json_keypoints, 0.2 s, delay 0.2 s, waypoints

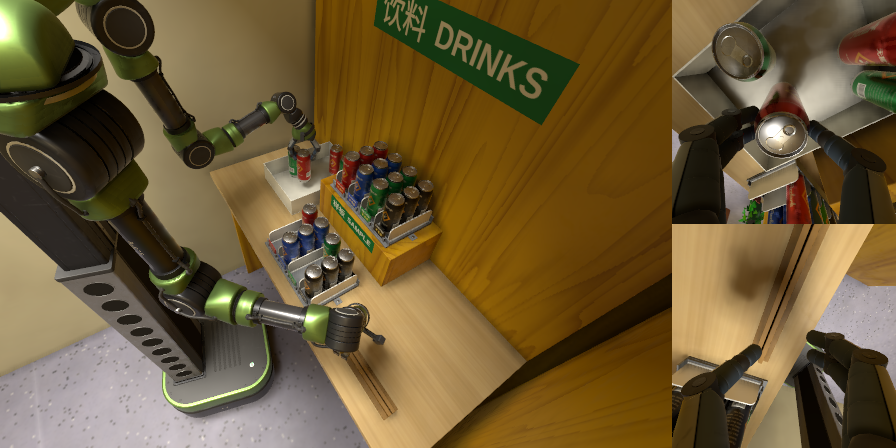R 475 -378 131, 0 -1 -100, -71 -70 1, 49, tips 0 -33 145, 12 32 146, -12 33 146. L 524 363 169, 0 0 -100, 93 -37 0, 49, tips 0 32 145, 12 -34 146, -12 -33 146. Base. Camera 293 -662 1010, 23 60 -77, 96 -29 6
{"right": {"points": [475.2, -377.7, 250.5, 499.1, -354.2, 130.3, 450.2, -402.7, 130.8], "thumb": [0.0, -33.4, 145.1], "index": [11.5, 32.5, 146.2], "middle": [-11.5, 32.6, 146.2]}, "left": {"points": [523.7, 363.3, 288.6, 555.7, 350.3, 168.6, 491.4, 375.7, 168.6], "thumb": [0.0, 32.4, 144.9], "index": [11.5, -34.3, 146.5], "middle": [-11.5, -33.4, 146.2]}, "base": [0.0, 0.0, 0.000]}

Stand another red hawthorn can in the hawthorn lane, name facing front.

{"right": {"points": [474.8, -378.4, 250.4, 498.9, -354.7, 130.1, 449.7, -403.6, 130.6], "thumb": [0.0, -33.7, 145.2], "index": [11.5, 32.7, 146.1], "middle": [-11.5, 32.9, 146.1]}, "left": {"points": [483.5, 304.2, 352.1, 508.9, 294.0, 232.2, 458.5, 314.5, 232.1], "thumb": [0.0, 11.8, 139.1], "index": [11.5, -16.3, 142.5], "middle": [-11.5, -16.5, 142.3]}, "base": [0.2, 0.1, 0.000]}
